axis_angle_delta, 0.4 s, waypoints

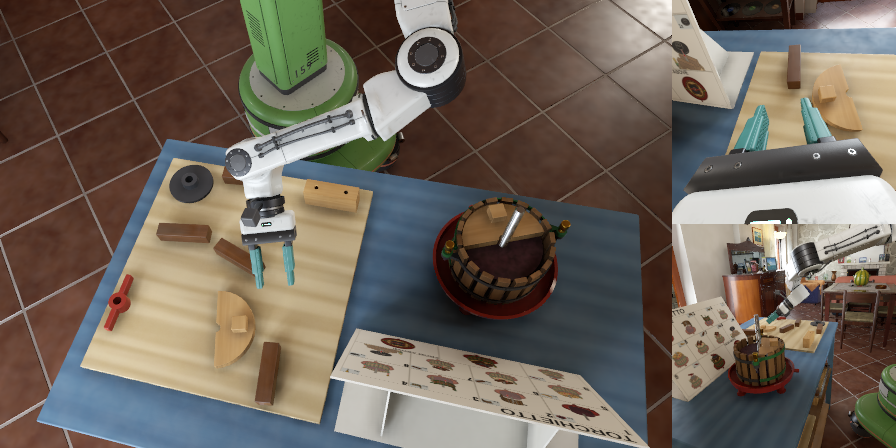R 613 -540 112, 64 -46 -61, -58 -81 0, 46. Base. Camera 999 -658 1014, -39 27 -88, 65 76 -5

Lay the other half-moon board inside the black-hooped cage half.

position: -2.3 -8.3 -3.4; rotation: -0.54 -0.55 -0.64 2.1
base: 0.0 0.0 0.0
